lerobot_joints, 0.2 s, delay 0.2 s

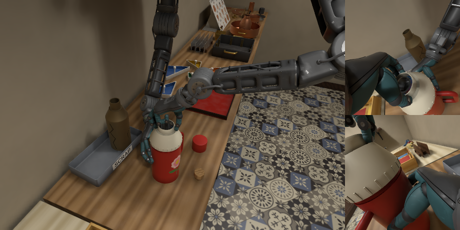R joints 5 -4 -30 39 136 -28 -76, 393 82 107, -2 88 -48, 100 3 1, 96, tips 16 -13 122, 21 104 125, 4 101 125, -13 97 122. L joints 31 49 -75 108 40 -35 5, 389 103 256, 1 0 -100, -53 85 0, 55, tips 15 -12 124, 24 -82 125, 6 -82 125, -10 -41 58. Torso joints 722. Base. Camera 815 550 802, -55 -55 -63, -72 70 3
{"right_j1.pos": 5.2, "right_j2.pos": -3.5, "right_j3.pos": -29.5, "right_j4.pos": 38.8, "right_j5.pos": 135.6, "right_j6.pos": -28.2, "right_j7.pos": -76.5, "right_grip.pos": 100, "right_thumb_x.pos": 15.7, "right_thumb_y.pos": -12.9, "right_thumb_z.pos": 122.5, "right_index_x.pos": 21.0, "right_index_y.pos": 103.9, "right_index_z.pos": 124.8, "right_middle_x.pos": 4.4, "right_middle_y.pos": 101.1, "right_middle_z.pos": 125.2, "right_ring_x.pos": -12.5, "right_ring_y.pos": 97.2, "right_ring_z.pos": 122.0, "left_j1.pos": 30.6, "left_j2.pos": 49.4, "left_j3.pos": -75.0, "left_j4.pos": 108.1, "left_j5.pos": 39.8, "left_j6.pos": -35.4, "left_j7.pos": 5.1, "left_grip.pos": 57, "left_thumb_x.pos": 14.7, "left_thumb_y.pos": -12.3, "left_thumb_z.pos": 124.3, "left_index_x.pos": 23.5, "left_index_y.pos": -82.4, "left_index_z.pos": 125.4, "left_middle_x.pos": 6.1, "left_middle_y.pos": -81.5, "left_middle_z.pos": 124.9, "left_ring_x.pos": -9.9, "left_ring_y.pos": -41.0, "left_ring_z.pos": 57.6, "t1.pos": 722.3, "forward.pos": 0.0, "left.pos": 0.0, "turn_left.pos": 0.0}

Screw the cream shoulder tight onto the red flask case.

{"right_j1.pos": 5.5, "right_j2.pos": -3.8, "right_j3.pos": -29.2, "right_j4.pos": 38.2, "right_j5.pos": 135.7, "right_j6.pos": -28.5, "right_j7.pos": -77.0, "right_grip.pos": 89, "right_thumb_x.pos": 13.6, "right_thumb_y.pos": 38.0, "right_thumb_z.pos": 121.3, "right_index_x.pos": 20.0, "right_index_y.pos": 71.8, "right_index_z.pos": 128.8, "right_middle_x.pos": 4.1, "right_middle_y.pos": 80.9, "right_middle_z.pos": 124.4, "right_ring_x.pos": -12.4, "right_ring_y.pos": 91.0, "right_ring_z.pos": 122.7, "left_j1.pos": 48.2, "left_j2.pos": 46.7, "left_j3.pos": -90.0, "left_j4.pos": 98.2, "left_j5.pos": 85.4, "left_j6.pos": -36.9, "left_j7.pos": -51.9, "left_grip.pos": 40, "left_thumb_x.pos": 16.5, "left_thumb_y.pos": -33.3, "left_thumb_z.pos": 121.5, "left_index_x.pos": 22.8, "left_index_y.pos": -71.4, "left_index_z.pos": 124.4, "left_middle_x.pos": 5.9, "left_middle_y.pos": -70.4, "left_middle_z.pos": 123.1, "left_ring_x.pos": -9.9, "left_ring_y.pos": -42.5, "left_ring_z.pos": 56.4, "t1.pos": 722.6, "forward.pos": 0.0, "left.pos": 0.0, "turn_left.pos": 0.0}
